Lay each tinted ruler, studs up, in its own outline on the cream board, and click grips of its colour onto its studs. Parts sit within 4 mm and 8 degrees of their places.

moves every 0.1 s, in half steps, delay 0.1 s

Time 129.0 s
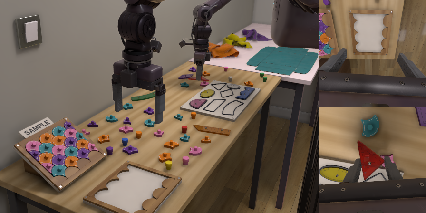C524 R552640656500600500515500599049e610524666 L490595457500600500584500445110e553501423

R524498497500464500500
R524498497500464500500
R522498497498464500500
R522498499500464500500
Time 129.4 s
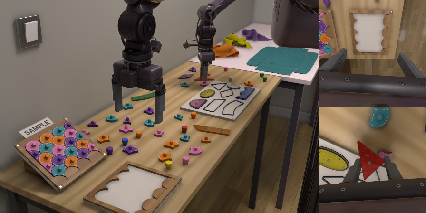C524 R556639655500600500487500599049e615524666 L490595457500600500584500445110e553501423

R522500497500464500500
R522500497500466500500
R522498497500466500500
R522498497500464500500
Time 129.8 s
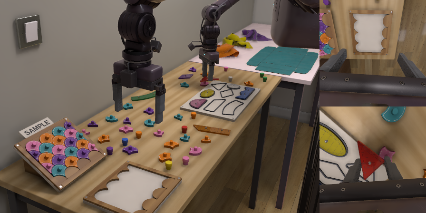C524 R561639655500600500457500590049e619524667 L490595457500600500584500445110e553501423

R522498497500464500500
R524498498500464500500
R524500497500464500500
R522500497500466500500
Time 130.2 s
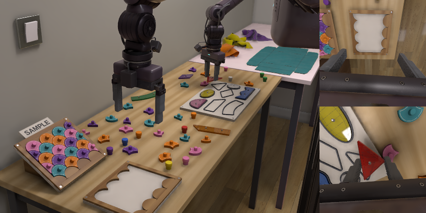C524 R566639654500600500434500575049e623524667 L491595457500600500584500445110e553501424

R522500497500466500500
R522500497500466500500
R520504497500470500500
R516506498500476500500
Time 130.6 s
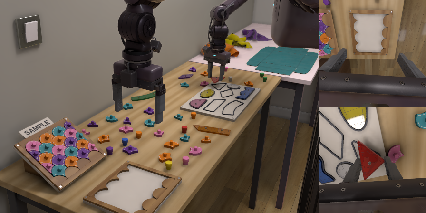C524 R570640654500600500419500558049e627524666 L490595457500600500584500445110e553501424

R512510499500484500500
R506510499500492500500
R502506500500496500500
R502500500
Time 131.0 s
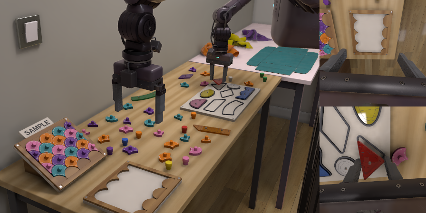C524 R571642654500600500413500549049e627524666 L491595457500600500584500445110e552501424

hold
hold
R502510500
R501522498
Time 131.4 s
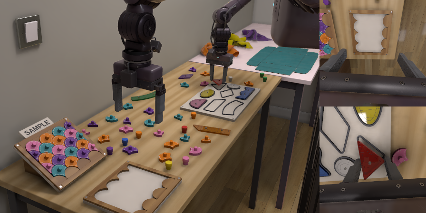C524 R572644654500600500413500549049e626524666 L491595457500600500584500445110e553501424

R501524498
R502516500500500500512
R502506500
hold
